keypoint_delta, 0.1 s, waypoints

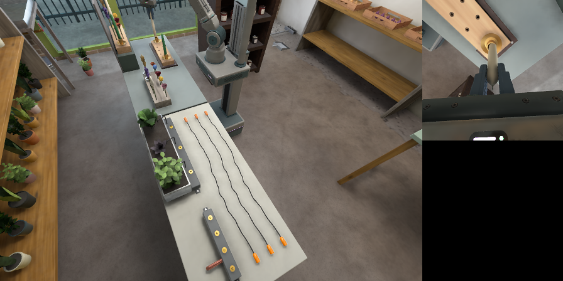R -450 636 1585, 0 100 1, -97 0 24, 16. Base. Camera 873, 3 83 55, 100 -4 0

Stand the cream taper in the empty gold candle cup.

R503503501495500501503500500 B500500500
